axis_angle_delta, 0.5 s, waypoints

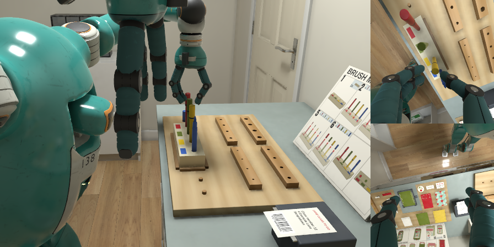R 321 -354 373, 0 0 -100, 0 100 0, 126, tips 0 -75 146, 12 74 147, -12 74 147. L 358 240 198, 0 0 -100, 93 -38 0, 30, tips 0 24 146, 12 -23 147, -12 -23 147. Base. Camera 378 -688 493, -3 93 -37, 100 4 1

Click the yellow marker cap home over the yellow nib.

right position: 0.0 0.0 0.0
left position: -1.5 0.7 -0.8; rotation: 0.08 0.86 -0.50 0.1; thumb: 0.0 0.0 0.0; index: 0.0 0.0 0.0; middle: 0.0 0.1 0.0
base: 0.0 0.0 0.0
